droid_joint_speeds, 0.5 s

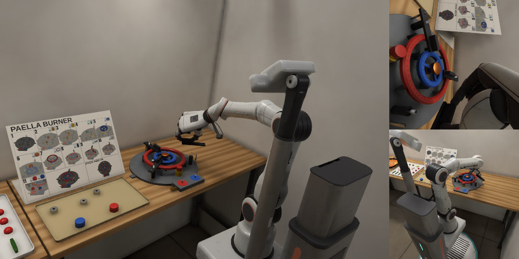R joints 11 -12 120 34 42 -123, 604 -22 135, 51 -29 -81, 50 87 0, 23, tips 22 35 176, 22 95 178, 9 64 89, -14 61 80, -31 59 72. Torso joints 301. Base. Camera -480 796 760, 72 -57 -39, -58 -81 12

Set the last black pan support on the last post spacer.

[-0.13, -0.10, 0.15, 0.08, 0.06, -0.17, 0.94, 0.000, 0.000, 0.000, 0.000, 0.000, 0.000, 0.000, 0.000, 0.000, 0.000, 0.000, 0.000, 0.000, 0.000, 0.000, 0.000, 0.000, 0.000, 0.000]
